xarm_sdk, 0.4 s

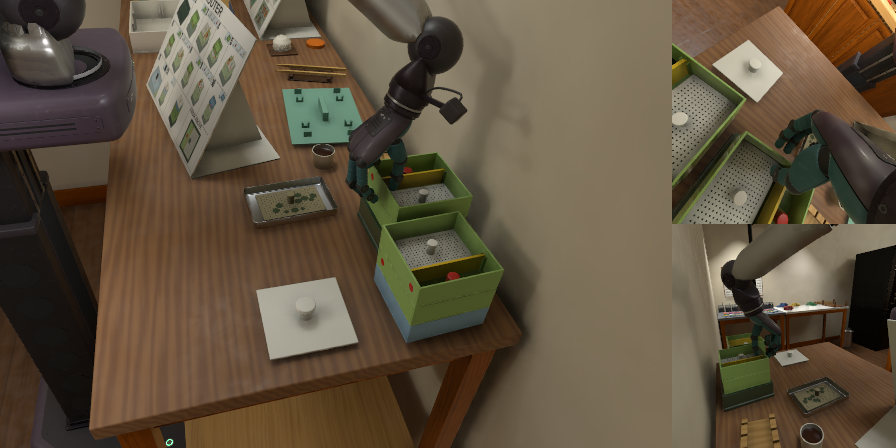R 529 -227 119, 25 2 -97, -97 -7 -25, 23, tips 15 28 124, 24 66 125, 7 66 125, -10 41 60, -21 39 54. Base. Camera 247 -830 625, 24 70 -67, 96 -27 6
arm.set_servo_cartesian([529.1, -226.9, 119.5, -165.3, 0.2, -85.9])
arm.set_gripper_position(205)
arm.move_thumb(15.2, 27.7, 124.1)
arm.move_index(24.1, 66.0, 125.1)
arm.move_middle(6.6, 65.8, 124.8)
arm.move_ring(-9.6, 41.3, 60.1)
arm.move_little(-21.4, 39.1, 54.5)
base.move(0.0, 0.0, 0.0)

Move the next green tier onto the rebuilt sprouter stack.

arm.set_servo_cartesian([522.1, -242.8, 155.7, -165.3, 0.2, -85.9])
arm.set_gripper_position(203)
arm.move_thumb(15.3, 28.1, 124.4)
arm.move_index(24.1, 65.6, 125.1)
arm.move_middle(6.5, 65.9, 124.9)
arm.move_ring(-9.6, 39.9, 65.8)
arm.move_little(-21.4, 40.2, 58.1)
